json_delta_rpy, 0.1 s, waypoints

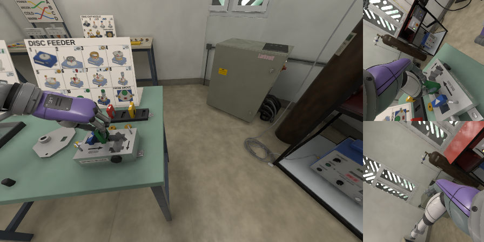R 454 -298 496, 96 27 5, 28 -95 -11, 96, tips 15 -12 123, 21 106 124, 4 106 125, -13 107 122. L 476 204 99, 37 -3 -93, -1 100 -4, 7, tips 16 -36 124, 24 -58 126, 6 -58 125, -10 -43 56. Base. Head -7 43. Camera 194 -10 367, 72 -9 -69, -12 -99 0

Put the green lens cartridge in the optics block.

{"right": {"position": {"x": -0.2, "y": 0.1, "z": 0.2}}, "left": {"position": {"x": 0.2, "y": 0.0, "z": -4.4}, "rotation": {"roll": 0.6, "pitch": -0.4, "yaw": -0.5}, "grip": 0.00, "thumb": {"thumb_x": 2.4, "thumb_y": -14.2, "thumb_z": -5.0}, "index": {"index_x": -1.3, "index_y": 8.3, "index_z": -3.1}, "middle": {"middle_x": -0.1, "middle_y": 5.5, "middle_z": -2.5}, "ring": {"ring_x": 0.0, "ring_y": -0.1, "ring_z": 0.0}}, "base": {"forward": 0.0, "left": -0.2, "turn_left": 0.0}}
